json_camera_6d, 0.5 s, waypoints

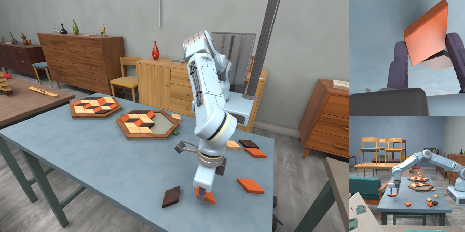R 90 192 496, -3 88 48, -37 44 -82, 41. Base. Camera 469, 2 -87 -49
{"arm": {"position": [0.090, 0.192, 0.496], "rotation": [0.929, 0.199, -0.311, -0.368, 0.440, -0.819], "gripper": 0.041}, "base": [0.000, 0.000, 0.000]}

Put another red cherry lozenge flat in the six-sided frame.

{"arm": {"position": [0.005, 0.098, 0.648], "rotation": [0.779, 0.320, -0.539, -0.627, 0.370, -0.686], "gripper": 0.032}, "base": [0.000, 0.000, 0.000]}
